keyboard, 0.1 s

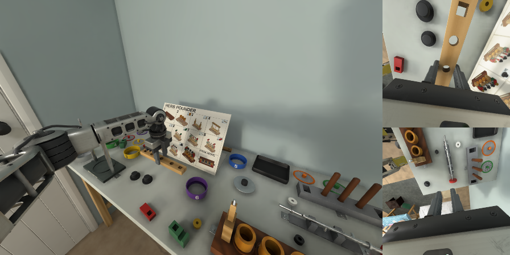R 440 125 163, 1 100 0, 51 0 86, 21. L -134 380 456, 0 100 0, 53 0 85, 35. Base. Camera 476, 0 44 90, 100 0 0

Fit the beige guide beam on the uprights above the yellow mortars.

L> d15 r12 s14 x35
